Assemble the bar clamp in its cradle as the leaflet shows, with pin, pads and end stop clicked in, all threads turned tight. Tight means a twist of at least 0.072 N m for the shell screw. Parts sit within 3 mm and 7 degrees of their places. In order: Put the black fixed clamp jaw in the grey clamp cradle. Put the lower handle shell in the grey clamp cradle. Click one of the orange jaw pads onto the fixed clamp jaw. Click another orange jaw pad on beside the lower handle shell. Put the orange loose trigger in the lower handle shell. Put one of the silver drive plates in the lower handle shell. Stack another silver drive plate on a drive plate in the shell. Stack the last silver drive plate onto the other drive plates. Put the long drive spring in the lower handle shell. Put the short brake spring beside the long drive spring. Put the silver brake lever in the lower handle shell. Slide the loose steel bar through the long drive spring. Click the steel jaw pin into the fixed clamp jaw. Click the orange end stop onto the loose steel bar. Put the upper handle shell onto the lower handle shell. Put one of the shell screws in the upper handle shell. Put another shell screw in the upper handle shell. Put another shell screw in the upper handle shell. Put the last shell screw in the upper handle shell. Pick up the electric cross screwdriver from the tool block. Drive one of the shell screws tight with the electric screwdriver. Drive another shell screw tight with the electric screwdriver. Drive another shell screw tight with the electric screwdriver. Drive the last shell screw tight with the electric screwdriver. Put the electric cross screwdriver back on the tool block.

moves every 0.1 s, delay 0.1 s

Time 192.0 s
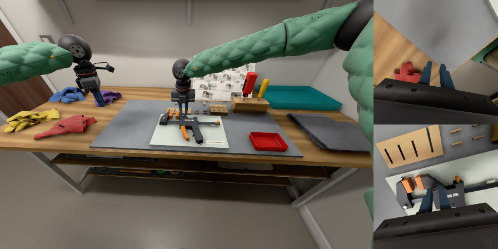C539 R497592385500600499600499493016e609497339 L404573374500600500545500411021e317537285 E503538

R547497520
R553499523
R554499524
R553499524e528512490
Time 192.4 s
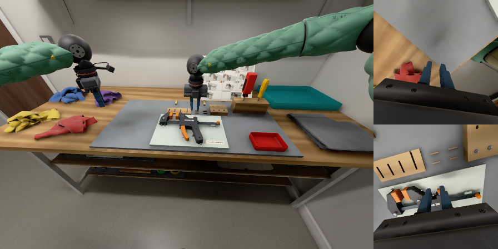C539 R514590393500600500600500493021e621499334 L404573374500600500545500411021e316537285 E503538

R551499522e525511490
R547499520e521511492
R539503517501500500500e516512495
R524509510
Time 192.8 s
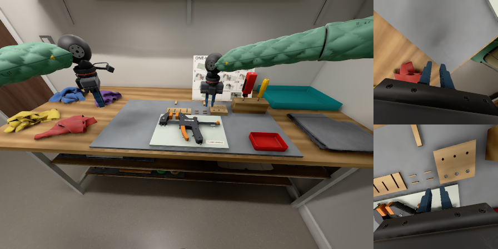C539 R534590402500600500600500493021e633503328 L404573374500600500545500411021e316537285 E503539

R510511504
hold
hold
hold
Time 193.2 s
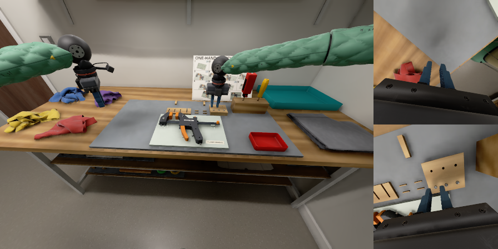C539 R541594405500600500600500493021e636506327 L404573374500600500545500411021e316537285 E503538

hold
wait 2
R501499499
hold
hold
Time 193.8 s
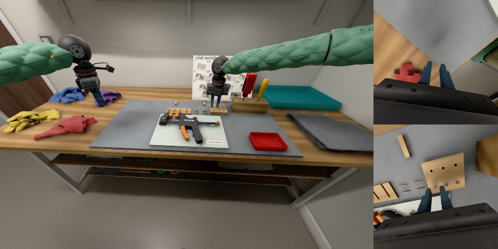C539 R541594405500600501600500493021e636506327 L404573374500600500545500411021e316537285 E503538

R501505499
R501510498
R501514498
R500511499
R500507499
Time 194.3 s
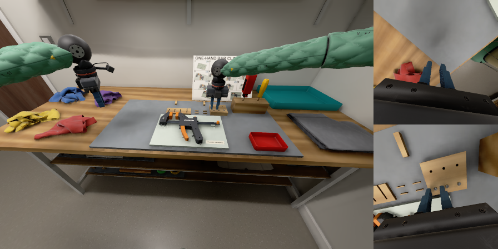C539 R541598405500600500600500493021e636508328 L404573374500600500545500411021e316537285 E503538

hold
hold
R501499499499500500479
hold
